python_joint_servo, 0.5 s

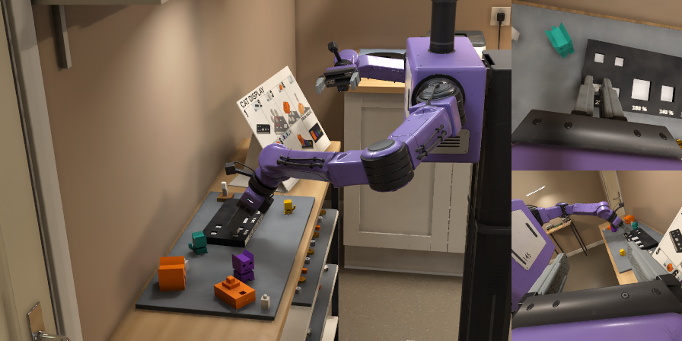R joints 133 127 45 136 126 78 -87, 326 -219 273, 15 99 -7, 97 -16 -19, 94. L joints 76 68 86 113 37 60 32, 561 274 63, 55 -9 -83, -15 -99 0, 15. Torso joints 788. Base. Camera 260 1917 893, 13 -91 -38, -99 -13 -4
right.servo_j([2.317, 2.211, 0.793, 2.368, 2.194, 1.365, -1.516])
right.gripper.move(0.094)
left.servo_j([1.324, 1.194, 1.508, 1.968, 0.646, 1.049, 0.565])
left.gripper.move(0.015)
torso.move(0.788)
base.move(0.000, 0.000, 0.000)

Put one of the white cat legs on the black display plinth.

left.servo_j([1.310, 1.185, 1.501, 1.953, 0.636, 1.028, 0.579])
left.gripper.move(0.007)
